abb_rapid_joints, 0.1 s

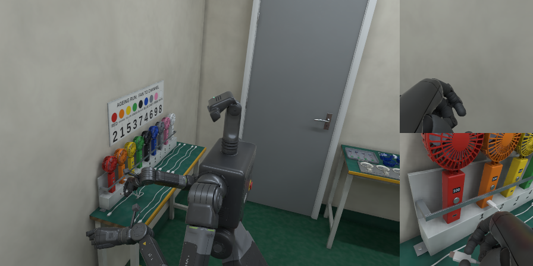R joints 29 12 -40 99 -12 -89 99, 540 -106 112, 39 28 -87, 60 -80 1, 2, tips 18 34 106, 18 57 108, 7 45 63, -11 43 56, -22 42 51. L joints -9 40 -19 130 -22 -56 103, 437 249 163, 67 -33 -66, -66 -67 -34, 12, tips 17 -28 107, 17 -66 108, 7 -44 74, -10 -40 66, -22 -40 59. Torso joints 351. Base. Camera -197 1015 1023, 27 -88 -38, -94 -32 7
T_ROB_R: MoveAbsJ [28.9,12.4,-39.7,99.3,-12.0,-88.9,99.3], vmax, fine, tool0;
T_ROB_R: g_MoveTo 2.0;
T_ROB_R: Set_thumb [18.0,33.9,106.4];
T_ROB_R: Set_index [18.4,57.2,108.3];
T_ROB_R: Set_middle [6.6,44.6,63.1];
T_ROB_R: Set_ring [-10.6,43.1,56.3];
T_ROB_R: Set_little [-22.0,41.8,51.3];
T_ROB_L: MoveAbsJ [-8.5,39.6,-18.8,130.4,-21.9,-56.2,103.4], vmax, fine, tool0;
T_ROB_L: g_MoveTo 12.0;
T_ROB_L: Set_thumb [16.8,-28.0,106.8];
T_ROB_L: Set_index [17.3,-66.3,107.7];
T_ROB_L: Set_middle [6.6,-43.6,73.8];
T_ROB_L: Set_ring [-9.8,-40.3,66.1];
T_ROB_L: Set_little [-21.8,-39.5,59.1];
Set_torso [350.7];
Set_base [0.0,0.0,0.0];

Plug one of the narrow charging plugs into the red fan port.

T_ROB_R: MoveAbsJ [30.3,9.4,-40.2,96.1,-17.0,-95.1,106.1], vmax, fine, tool0;
T_ROB_R: g_MoveTo 0.2;
T_ROB_R: Set_thumb [18.1,37.0,105.2];
T_ROB_R: Set_index [19.4,53.3,106.0];
T_ROB_R: Set_middle [6.6,44.4,63.8];
T_ROB_R: Set_ring [-10.6,42.1,57.3];
T_ROB_R: Set_little [-21.0,40.8,52.3];
T_ROB_L: Set_thumb [16.8,-28.1,106.8];
T_ROB_L: Set_index [16.9,-66.1,107.6];
T_ROB_L: Set_middle [6.6,-43.7,73.9];
T_ROB_L: Set_ring [-9.8,-40.3,66.2];
T_ROB_L: Set_little [-21.3,-39.5,58.4];
